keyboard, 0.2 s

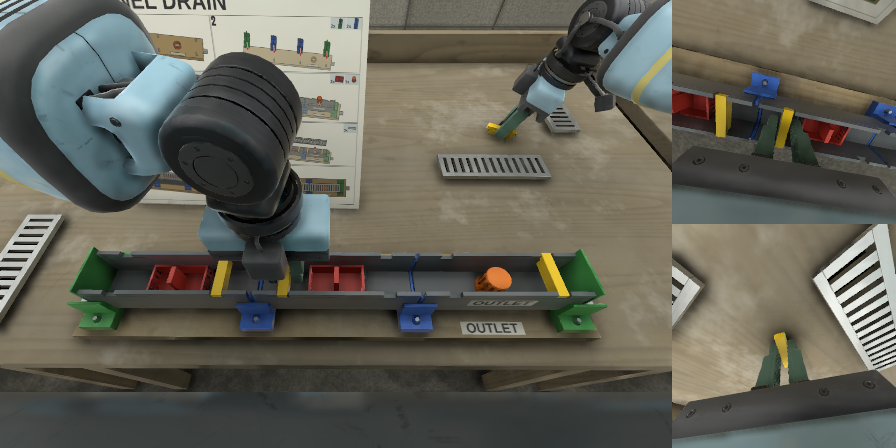R 339 396 498, -23 97 12, -47 0 -88, 11. L -62 333 154, 0 100 0, 100 0 -1, 20. Base. Head 0 56. Camera 412, 0 83 56, 100 0 0

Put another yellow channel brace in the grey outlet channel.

R> x4 L> z6
